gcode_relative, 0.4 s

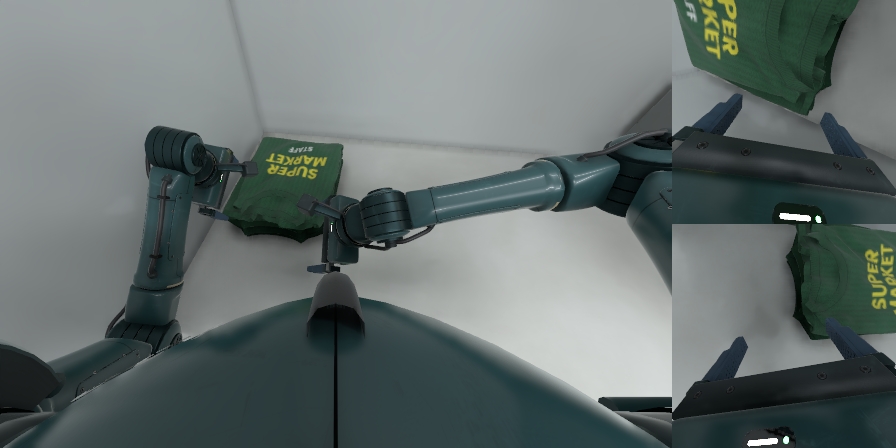R 396 40 927, 36 51 -78, 92 -5 39, 110. L 516 244 943, 48 5 -88, -87 19 -46, 110. Base. Head 0 52. Camera 105 0 1350, 61 0 -79, 0 -100 0

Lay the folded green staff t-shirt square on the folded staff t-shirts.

T1 G91 G1 X6.9 Y-48.3 Z21.9 A0.0 B-3.4 C2.7 S109.9
T2 G91 G1 X-25.9 Y2.2 Z18.8 A-1.5 B-6.7 C0.7 S109.9
